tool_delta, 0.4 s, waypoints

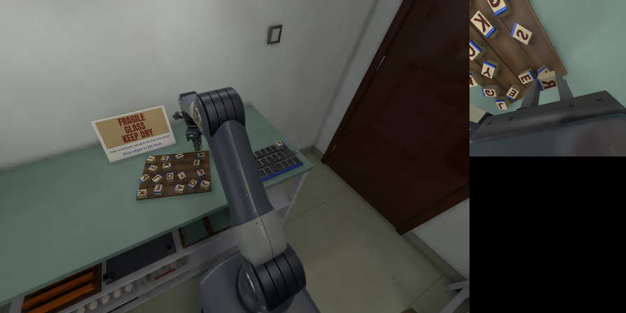R -168 585 621, -1 100 1, 11 -1 99, 34. Base. Head -26 47. Camera 1522, 0 73 68, 100 0 0

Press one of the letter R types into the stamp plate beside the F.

R361536489501500475490 E501500
